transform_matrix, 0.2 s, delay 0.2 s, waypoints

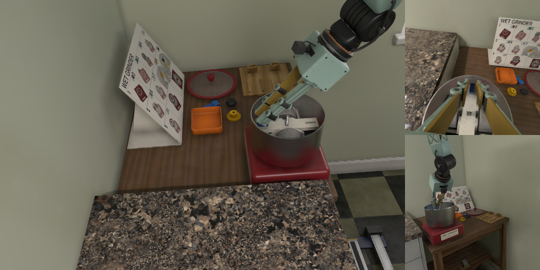R 637 473 218, 0 64 -77, 100 -3 -2, 23. Camera -89 592 850, 72 6 -69, -1 -100 -10
matrix: 0.038 0.999 0.000 0.637 0.771 -0.029 0.637 0.473 0.636 -0.024 -0.771 0.218; gripper: 0.023

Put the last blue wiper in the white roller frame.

matrix: 0.037 0.999 0.001 0.666 0.772 -0.029 0.636 0.485 0.635 -0.023 -0.772 0.272; gripper: 0.038
